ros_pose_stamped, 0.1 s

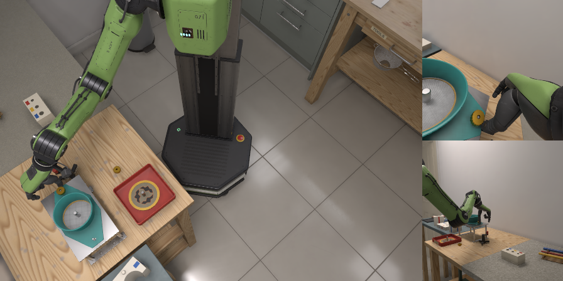R 572 -402 140, 0 0 -100, 66 -75 0, 39, tips 15 10 125, 15 84 125, 6 44 74, -10 40 66. Base. Camera 807 160 1166, -43 -7 -90, -16 99 -1
pose: {position: {x: 0.5718, y: -0.4016, z: 0.1402}, orientation: {x: -0.935, y: -0.355, z: 0.000, w: 0.003}}
gripper: {position: 0.0394}
thumb: {thumb_x: 0.0150, thumb_y: 0.0096, thumb_z: 0.1247}
index: {index_x: 0.0151, index_y: 0.0840, index_z: 0.1253}
middle: {middle_x: 0.0062, middle_y: 0.0440, middle_z: 0.0739}
ring: {ring_x: -0.0102, ring_y: 0.0398, ring_z: 0.0656}
base: {forward: 0.0000, left: 0.0000, turn_left: 0.000}

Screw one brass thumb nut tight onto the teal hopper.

pose: {position: {x: 0.5782, y: -0.3906, z: 0.1411}, orientation: {x: -0.926, y: -0.378, z: 0.001, w: 0.000}}
gripper: {position: 0.0396}
thumb: {thumb_x: 0.0151, thumb_y: 0.0096, thumb_z: 0.1247}
index: {index_x: 0.0151, index_y: 0.0842, index_z: 0.1253}
middle: {middle_x: 0.0058, middle_y: 0.0437, middle_z: 0.0732}
ring: {ring_x: -0.0102, ring_y: 0.0398, ring_z: 0.0657}
